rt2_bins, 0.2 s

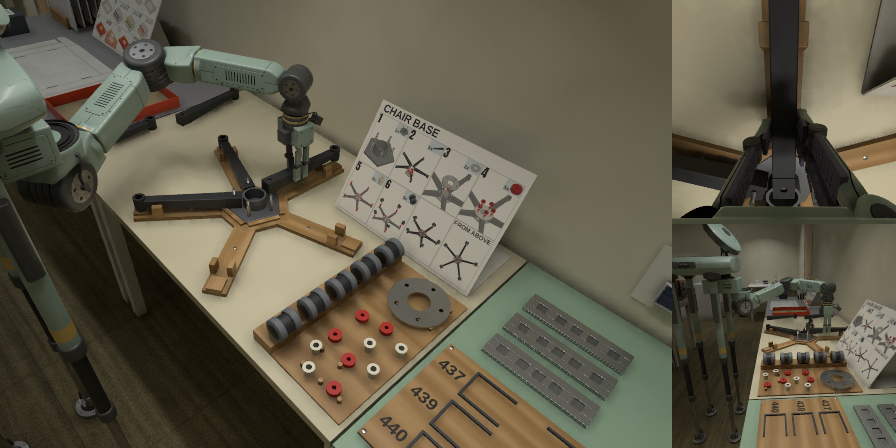R 749 -132 67, 0 0 -100, -1 -100 0, 28. Base. Camera 40 -957 828, 55 51 -66, 72 -70 6

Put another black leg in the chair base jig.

0 128 128 117 128 128 128 255 128 128 128
